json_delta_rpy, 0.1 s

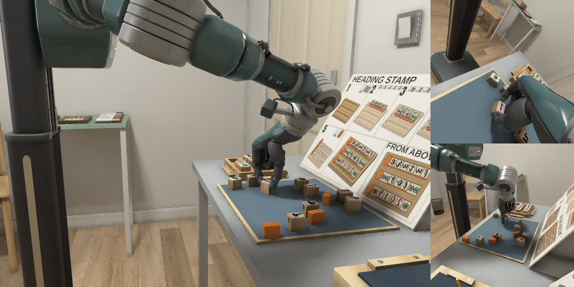R 444 -260 34, -1 -1 -100, -40 91 -1, 10, tips 15 28 124, 16 63 125, 7 43 71, -10 41 63, -21 39 57. Base. Camera 196 -936 263, 19 96 -20, 98 -19 0

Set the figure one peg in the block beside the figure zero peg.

{"arm": {"position": {"x": 0.0, "y": 0.0, "z": 4.0}, "grip": 0.00, "middle": {"middle_x": 0.0, "middle_y": 0.0, "middle_z": -1.0}}}
